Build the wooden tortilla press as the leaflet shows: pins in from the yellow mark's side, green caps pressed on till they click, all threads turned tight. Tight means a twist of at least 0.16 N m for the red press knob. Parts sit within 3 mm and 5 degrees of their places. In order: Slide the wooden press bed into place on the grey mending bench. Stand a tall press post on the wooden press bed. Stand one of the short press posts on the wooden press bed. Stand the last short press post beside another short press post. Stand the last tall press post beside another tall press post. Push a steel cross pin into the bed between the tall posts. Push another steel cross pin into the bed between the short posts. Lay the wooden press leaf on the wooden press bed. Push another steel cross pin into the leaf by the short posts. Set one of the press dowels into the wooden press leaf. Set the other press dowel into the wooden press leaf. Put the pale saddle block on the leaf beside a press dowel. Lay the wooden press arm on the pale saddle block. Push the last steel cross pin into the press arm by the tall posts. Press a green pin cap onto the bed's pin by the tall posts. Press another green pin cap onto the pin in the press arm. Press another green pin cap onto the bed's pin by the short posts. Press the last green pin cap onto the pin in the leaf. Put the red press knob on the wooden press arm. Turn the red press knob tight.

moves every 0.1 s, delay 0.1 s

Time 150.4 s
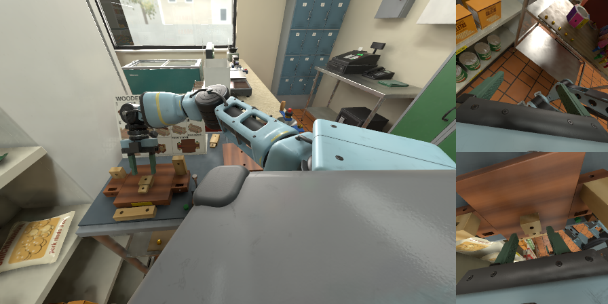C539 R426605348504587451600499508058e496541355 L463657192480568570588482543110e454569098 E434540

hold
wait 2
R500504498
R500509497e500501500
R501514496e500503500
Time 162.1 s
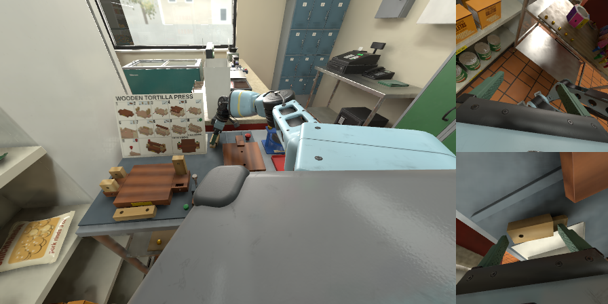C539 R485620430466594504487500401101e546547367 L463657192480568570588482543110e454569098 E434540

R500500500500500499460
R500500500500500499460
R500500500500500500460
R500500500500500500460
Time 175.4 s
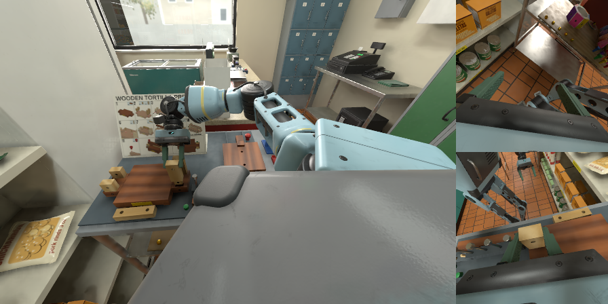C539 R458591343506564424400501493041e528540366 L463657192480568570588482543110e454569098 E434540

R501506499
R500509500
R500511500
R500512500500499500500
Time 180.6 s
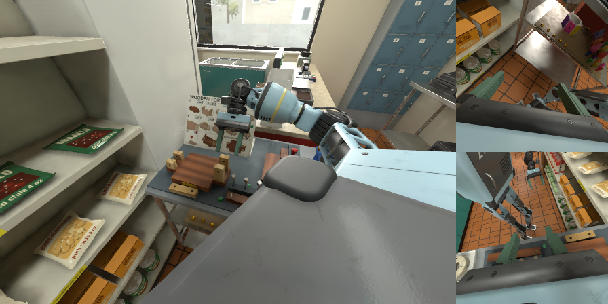C540 R514579346471564429408500539053e592557340 L442659225515568572598481498110e398573139 E461541

hold
hold
hold
hold
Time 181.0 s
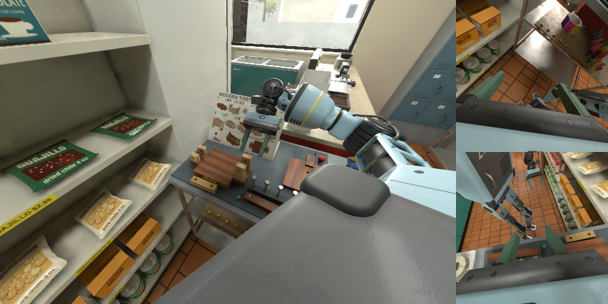C541 R523579345465564432411500546053e601557333 L442659231520568570598482490110e391573148 E466541

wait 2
R504509504498503501500
R510521508497507503500
R517536513494512505500 L500500500
R522547517492515506481
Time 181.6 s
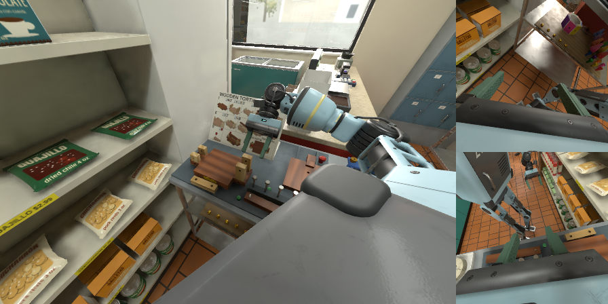C541 R526586347458560432415499552053e606558330 L442659231520568570598481490110e391573148 E466541

R519549515493514505500
R513543510495511504500
R505530503497506502500
R500519499
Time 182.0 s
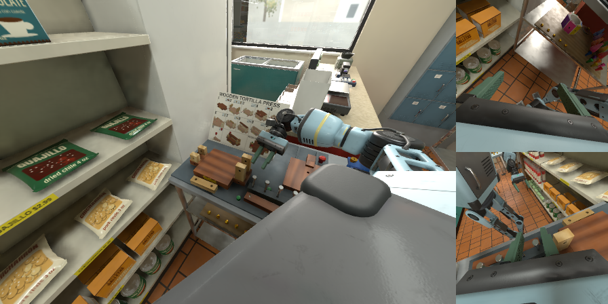C541 R533606352442550436426500568034e610563326 L442659231520568570598482490110e391573148 E466541

R498508498
hold
R500500500
hold
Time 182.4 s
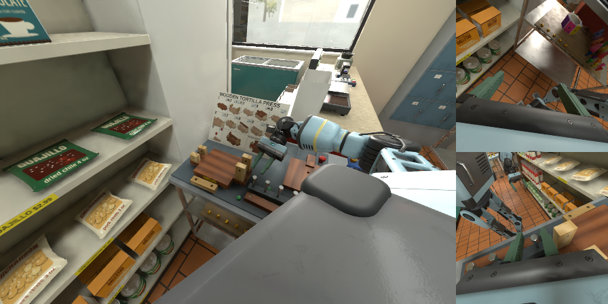C541 R533609352441550436427500568034e609564326 L442659231520568570598482490110e391573148 E466541

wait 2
R499504498
R497508496
R495513494
R494515494
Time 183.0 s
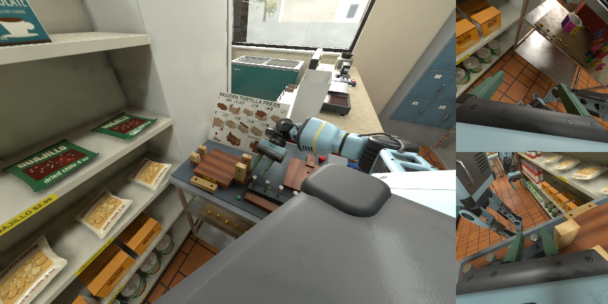C541 R532612350441550436427500568034e609565325 L442659231520568570598482490110e391573148 E466541

R495513495
R496510496
hold
R500502499
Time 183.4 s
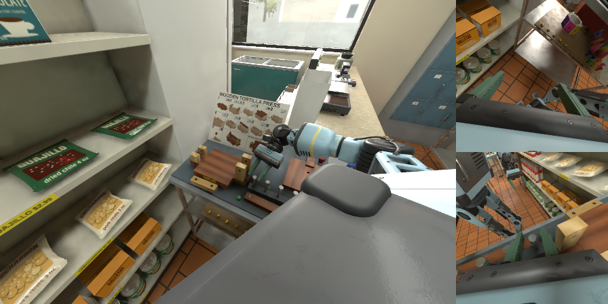C541 R530617348441550436426500568034e608567325 L442659231520568570598482490110e391573148 E466541

R500500500500500500466
hold
hold
hold
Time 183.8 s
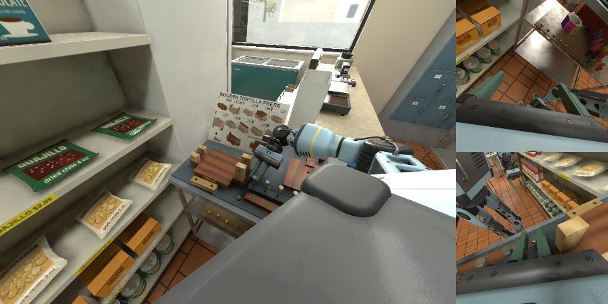C541 R530617348441550436426500568016e608567325 L442659231520568570598482490110e391573148 E466541

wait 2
R500495500
R500490500
R500483500
R500477500
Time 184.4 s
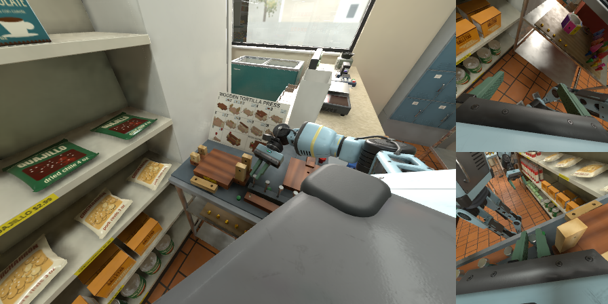C541 R530614348441550436427500568016e609565325 L442659231520568570598482490110e391573148 E466541

R500474500
R499475498500500500500
R494481493504500499500
R487490486510501496500
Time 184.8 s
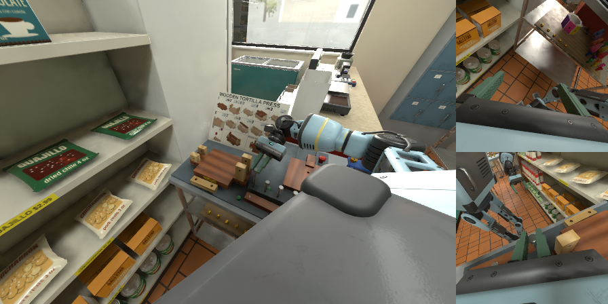C541 R529603348441551437427500568016e612561324 L442659231520568570598482490110e391573148 E466541

R477503477518501492500e509485496
R469514471525501488500
R468520476528501486500
R471524484529501486500
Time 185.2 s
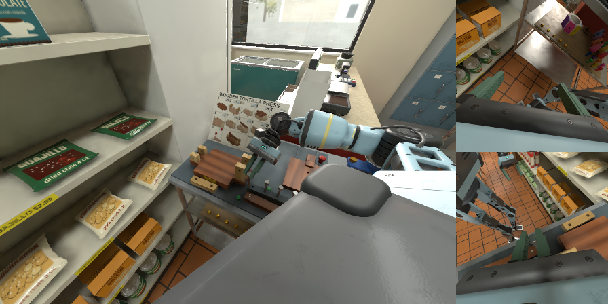C541 R520605339448571453427491567016e614557324 L442659231520568570598482490110e391573148 E466541

R474527491530500485500e475505517
R476532495530499484500e464507522
R478533497530499483500e453517523
R478534497530500481500
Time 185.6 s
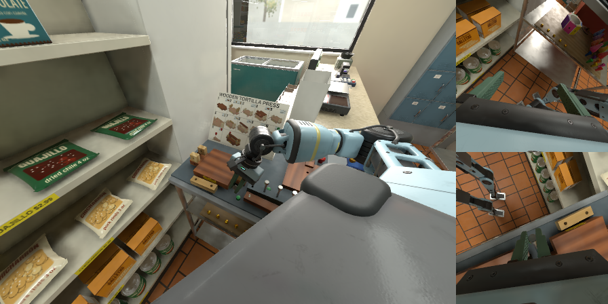C541 R507619334471596495422479558016e597563334 L442660231520568570598482490110e391573148 E466541

R479531498530500480500
R480528499529500480500
R486525501525500482500
R491523503519500485500e450514499
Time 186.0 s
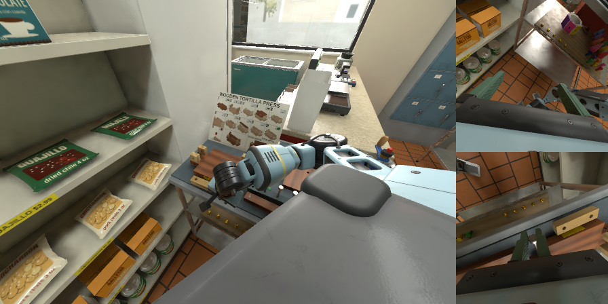C541 R498632332498593537415479548016e569575338 L442659231520568570598482490110e391573148 E466541

R497518505511500490500e469503500
R501511506505500495500e487497501
R503506504e497498501
hold
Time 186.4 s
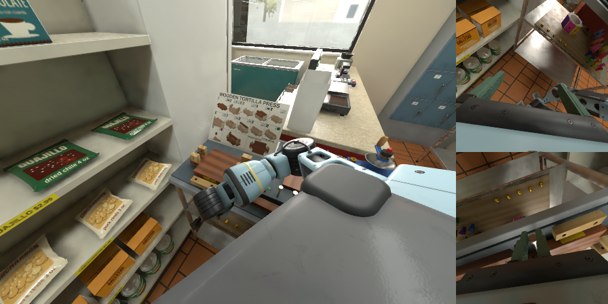C541 R497639334510585551412483545016e560576338 L442659231520568570598482490110e391573148 E466541

hold
hold
hold
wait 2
R502500499
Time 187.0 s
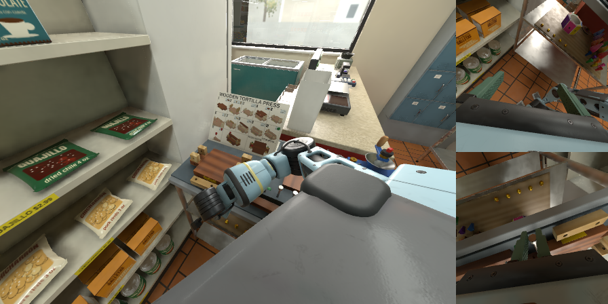C541 R497639334510586551412483545016e561575338 L442659231520568570598482490110e391573148 E466541

R505500499e501494502
R509501499e503491504
R511501500e507492503
R512501501e509495501
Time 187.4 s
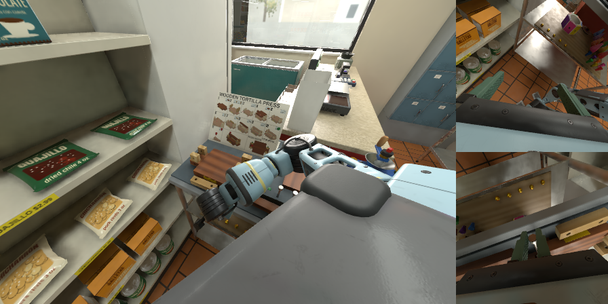C541 R501639334510586550412483545016e563573339 L442659231520568570598481490110e391573148 E466541

R509500503
R507501504
R504500505
R502499505
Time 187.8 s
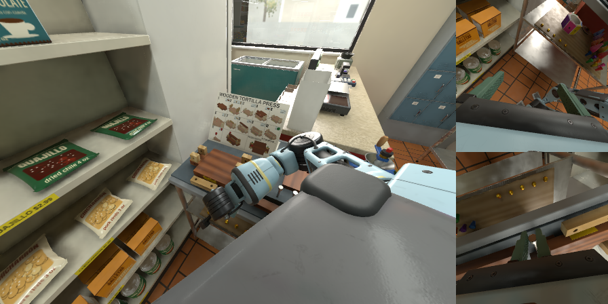C541 R504640336510586550412483545016e566572340 L442659231520568570598482490110e391573148 E466541

R501499503
R501500501
hold
R500500500
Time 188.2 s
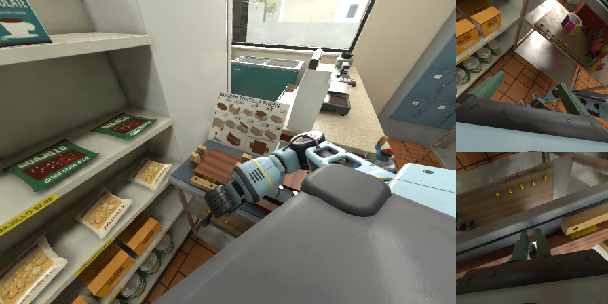C541 R504640337510586550412483545016e567571340 L442659231520568570598482490110e391573148 E466541

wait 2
R501500503
R503500506
R506500512
R509500516
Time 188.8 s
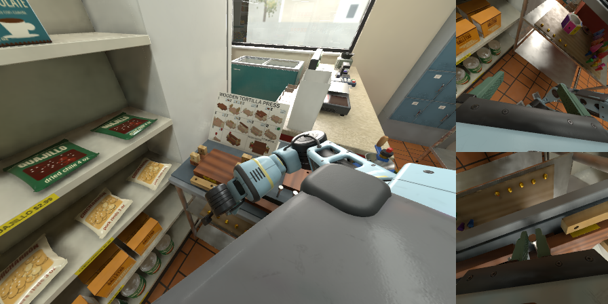C541 R506640339510586550412483545016e569570340 L442659231520568570598482490110e391573148 E466541

R511500519
R511500520
R510499520
R510499520
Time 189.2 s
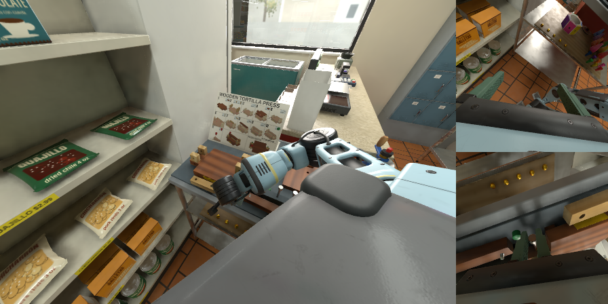C541 R510640348510586550412483545016e575567340 L442659231520568570598482490110e391573148 E466541

R510500519
R510500518
R509500515
R507500512
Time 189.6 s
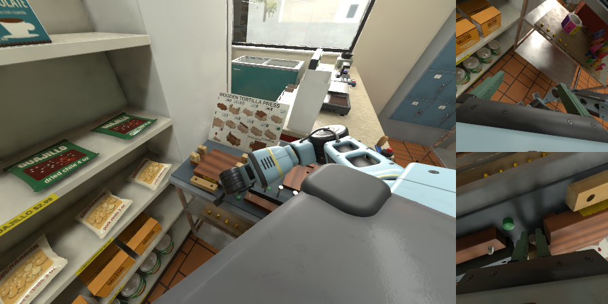C541 R514640356510586550412483545016e581565339 L442659231520568570598482490110e391573148 E466541

R504500508
R502500504
hold
R500500501
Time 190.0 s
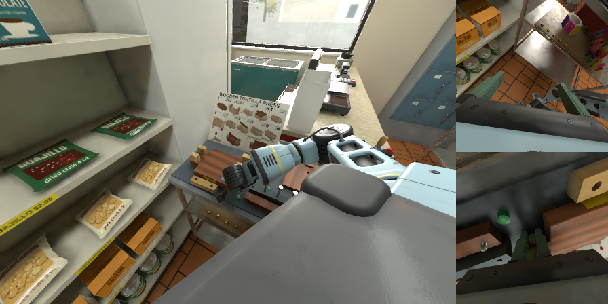C541 R516640358510586550412483545016e582564339 L442659231520568570598482490110e391573148 E466541

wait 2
R500500501501500500510
R500500501501500500508
R501500501
hold
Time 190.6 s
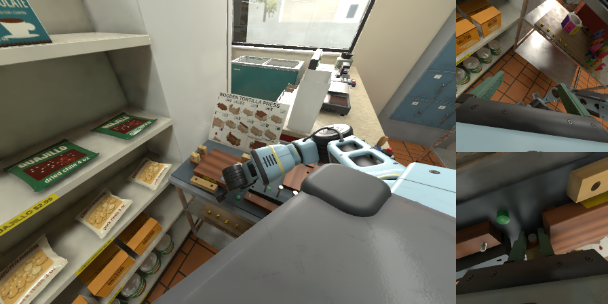C541 R516640358510586551412483545024e582565339 L442659231520568570598482490110e391573148 E466541

hold
hold
R500493499
R500484496499500500500
R502476491495500504500
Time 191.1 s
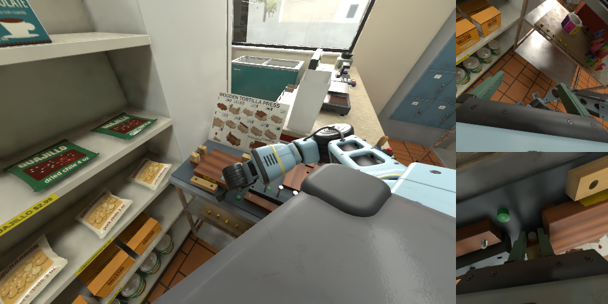C541 R516636357510586550412483545024e583563339 L442659231520568570598482490110e391573148 E466541

R505471488490500508500
R508473487483500514500
R510477487476501519500
R512481487471501521500
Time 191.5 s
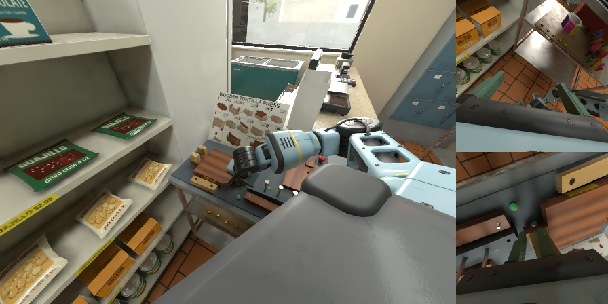C541 R519625352492596528417478551024e599555335 L442659231520568570598481490110e391573148 E466541

R512482488470501521510
R514480490470501520500
R517477492471501518500
R521475496470500517500e521499482
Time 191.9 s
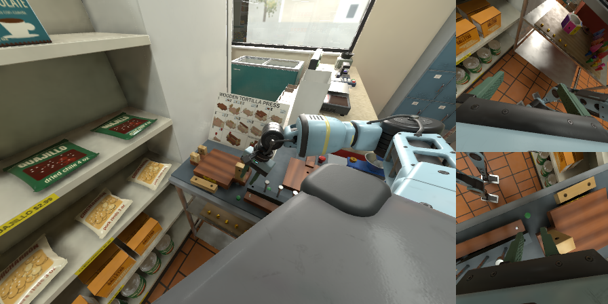C541 R525616347464592485424480562034e615549325 L442659231520568570598481490110e391573148 E466541

R525474499469500516500
R530478501469499515500
R533482502470499515500
R531491500475499512500
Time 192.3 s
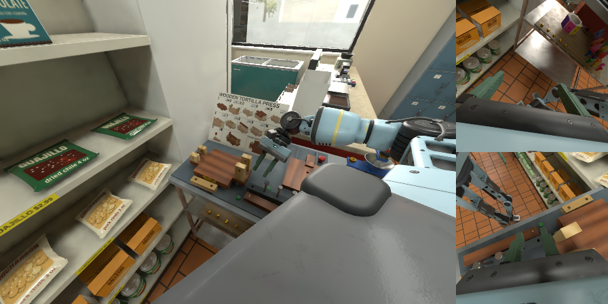C541 R538606348445565448427493568034e619550321 L442660231520568570598481490110e391573148 E466541

R524501497481499508500
R513509495489499505500
R504511495496499502500
R499508497
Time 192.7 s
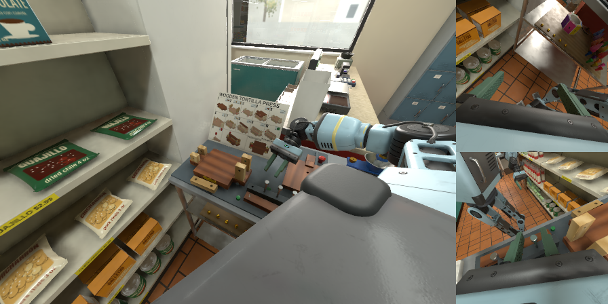C541 R545608346440550437427499568034e618553321 L442660231520568570598482490110e391573148 E466541

hold
hold
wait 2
R499504498500500499500
R497508496
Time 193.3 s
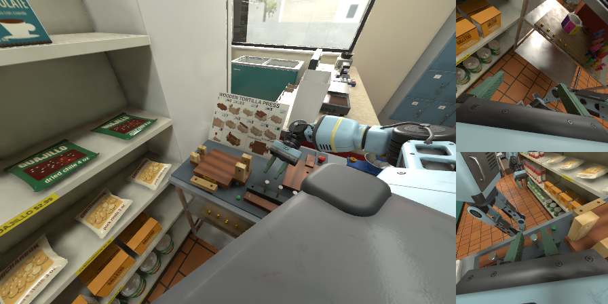C541 R545609346441550437427499568034e617553321 L442660231520568570598482490110e391573148 E466541

R495513494
R494515494
R494514495499500499500
R496511496
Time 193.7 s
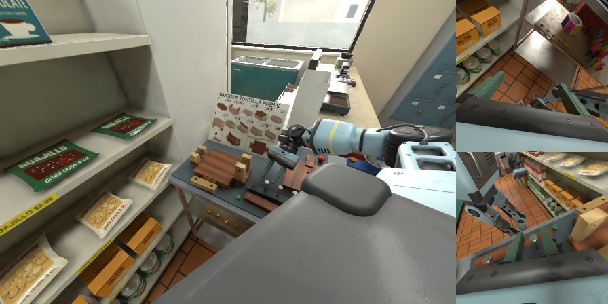C541 R542615344441550437427500568034e616555322 L442660231520568570598482490110e391573148 E466541

R498506498500500500500
hold
hold
R500499500500500500466
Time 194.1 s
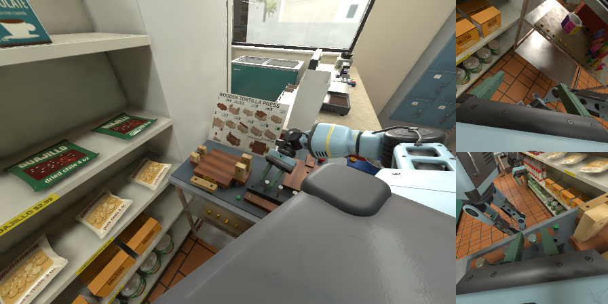C541 R542617343442550436427501568034e616556322 L442660231520568570598482490110e391573148 E466541

hold
hold
R500500500
hold
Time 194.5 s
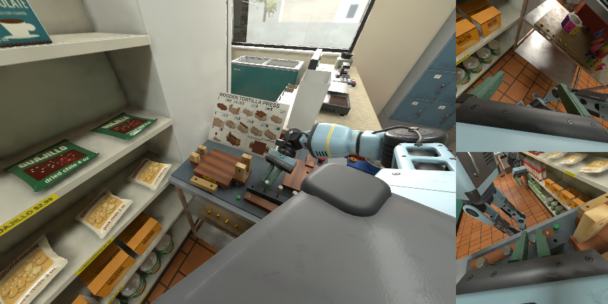C541 R542617343442550436427501568016e616556322 L442660231520568570598482490110e391573148 E466541

hold
R500496500
R500490500
R500483500
R500477500
R500474500
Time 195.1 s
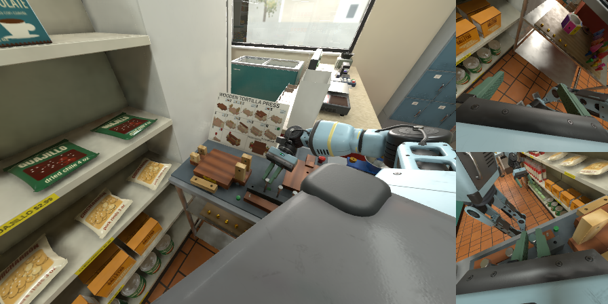C541 R542612343442550436427501568016e618553321 L442660231520568570598482490110e391573148 E466541

R498475500
R491480500500500496500
R480486500500499491500
R463496501501498485500
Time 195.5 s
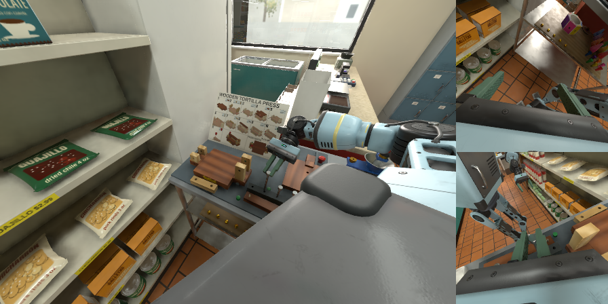C541 R539602343444553436427504568016e617552322 L442660231520568570598482490110e391573148 E466541

R449505502503498480500e461512530
R443510504507496477500
R441512506512494475500
R441514508517492477500
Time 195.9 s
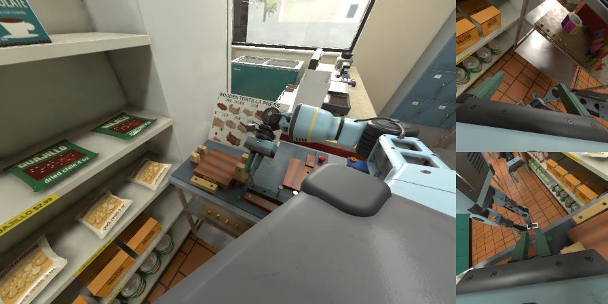C541 R517604344467572438427522565016e595557336 L442659231520568570598482490110e391573148 E466541

R441516509521490480500
R441518510523490483500
R442519511525490486500e424492509
R442520513527490489500e426491501
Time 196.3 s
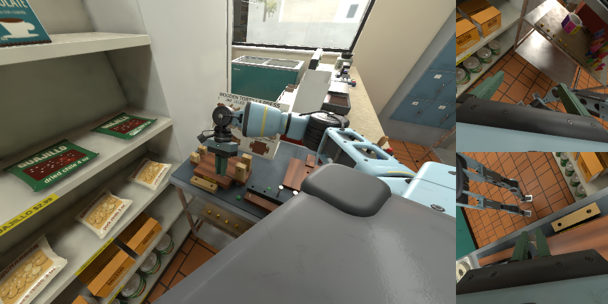C541 R491611348499593463425524561016e560555344 L442659231520568570598482490110e391573148 E466541

R443521516529490491500e429493493
R442523517531490492500
R444526518531491494500
R445529517530491495500
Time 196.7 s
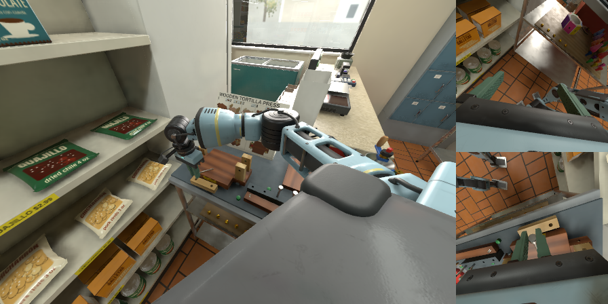C541 R465620355515599507418509557016e529554338 L442659231520568570598482490110e391573148 E466541

R449533515526492496500
R458534513520494498500
R469531512515496499500
R484524511509497500500
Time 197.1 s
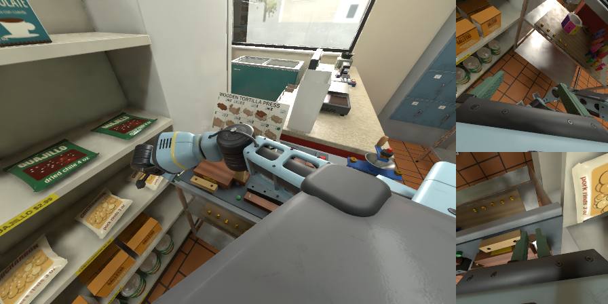C541 R445633361518589542413494549016e505562321 L442659231520568570598481490110e391573148 E466541

R496516508
hold
R502503502500500500500
hold
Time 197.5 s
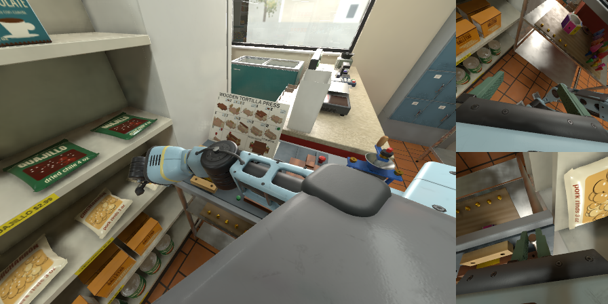C541 R442638364516586548412491546016e503564318 L442659231520568570598482490110e391573148 E466541

hold
hold
R501501500
hold
hold
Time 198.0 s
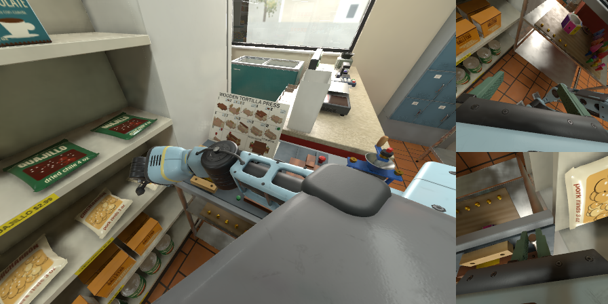C541 R442638364516586548412491546016e503565318 L442659231520568570598482490110e391573148 E466541

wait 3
R500500499
hold
hold
R500500500
hold
hold
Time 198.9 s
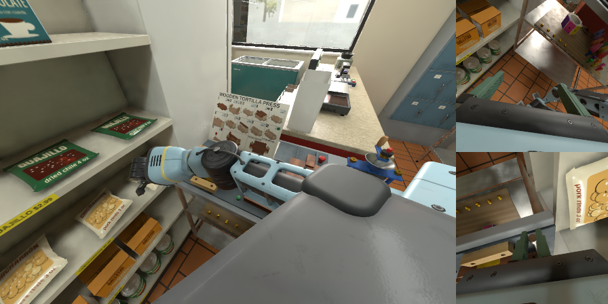C541 R442639364517586548412491546016e503565318 L442659231520568570598482490110e391573148 E466541

R502500500
R505501499
R508501500
R511501500
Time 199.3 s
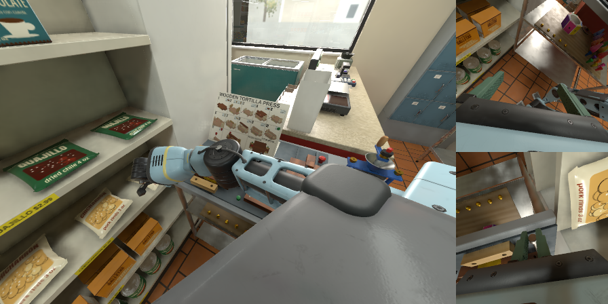C541 R444639364517586548412491546016e506564321 L442659231520568570598482490110e391573148 E466541

R512501501
R510500502
R507500504
R504500505
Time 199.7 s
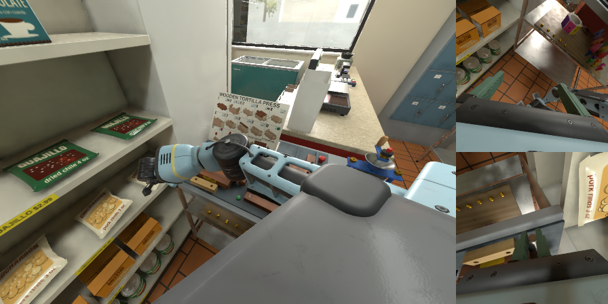C541 R448639365516586548412491546016e510564325 L442659231520568570598482490110e391573148 E466541

R503500505
hold
R501500502500499500500
hold
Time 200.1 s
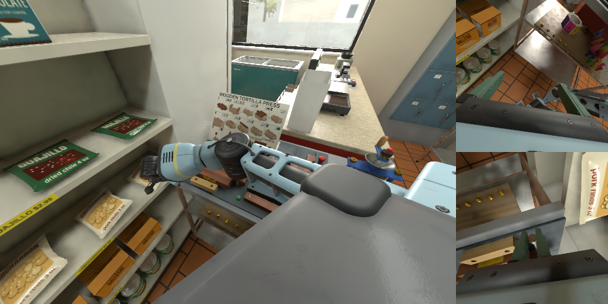C541 R449639366516586548412491546016e511563325 L442659231520568570598482490110e391573148 E466541

hold
hold
R501500502
R503500506
R506500512
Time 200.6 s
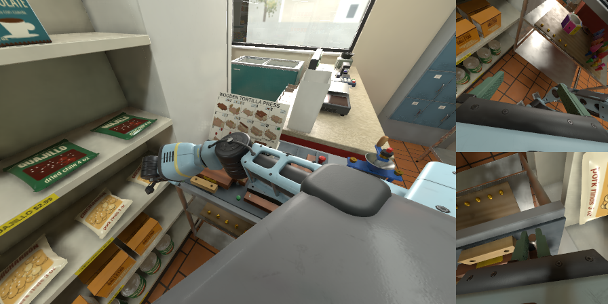C541 R450639367516586548411491546016e511563326 L442659231520568570598482490110e391573148 E466541

R508500516
R510500519
R511500520
R511500520
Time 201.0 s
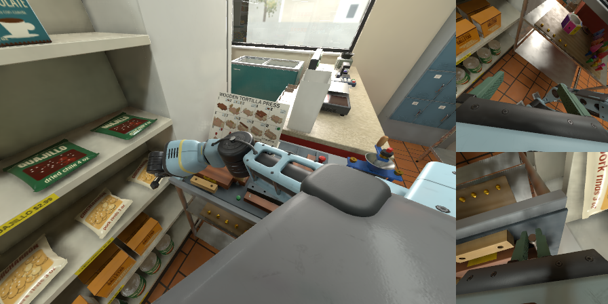C541 R454639374516586548411491546016e514563328 L442659231520568570598482490110e391573148 E466541

R510500519
R510500519
R510500518
R508500516
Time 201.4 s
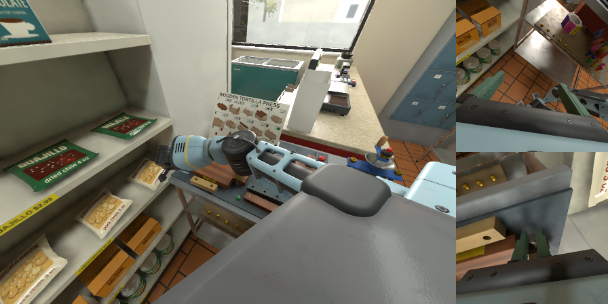C541 R457639382516586548411491546016e515564329 L442659231520568570598482490110e391573148 E466541

R506500512
R504500507
R503500505
hold
